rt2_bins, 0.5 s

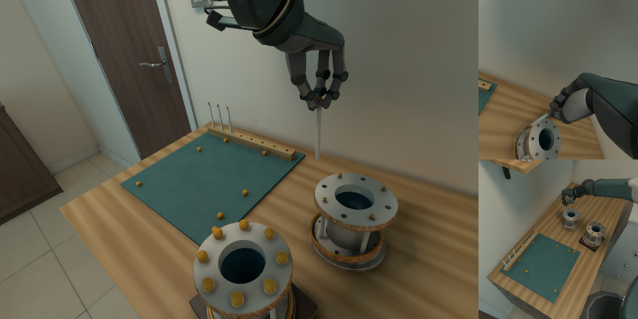R 715 -131 268, 14 -3 -99, 97 -22 14, 0, tips 15 38 124, 21 52 126, 4 53 125. Base. Camera 403 -362 425, 44 70 -57, 79 -61 -13

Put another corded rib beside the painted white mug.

0 116 79 120 128 129 109 255 128 128 128 128 128 128 128 128 128 128 128 128
